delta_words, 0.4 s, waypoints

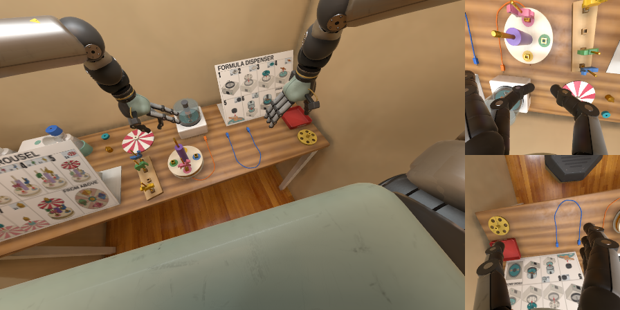R 201 402 407, 0 100 0, -96 0 -27, 126, tips 0 -75 145, 23 74 147, 0 74 147, -23 74 147. L -308 461 400, 10 100 2, -94 10 -33, 26, tips 0 22 145, 23 -102 129, 0 -21 147, -23 -102 129. Base. Camera 669, 0 86 51, 100 0 0

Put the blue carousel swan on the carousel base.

R up 1 near 1 L left 94 down 60 away 1 cw 12 close 1t500500500i500500500m500500500r500500500 B500500500
